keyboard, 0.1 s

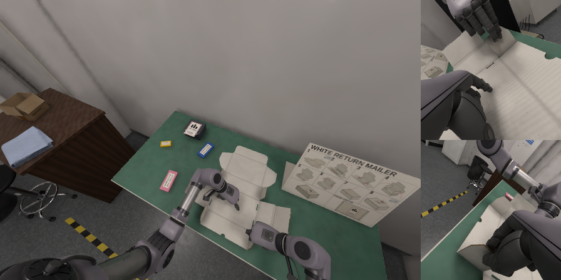R 183 732 6, -5 100 2, -91 -5 42, 0, tips 15 40 124, 21 52 126, 5 52 124, -11 40 59, -27 38 55. L 95 786 164, 1 100 0, -90 1 43, 71, tips 15 13 122, 26 -104 125, 5 -43 74, -11 -40 66, -27 -37 60. Base. Camera 1649, 0 81 58, 100 0 0

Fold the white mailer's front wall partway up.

R> d5 r1 w10 ring 0 1 -1 little 0 1 -1 L> x15
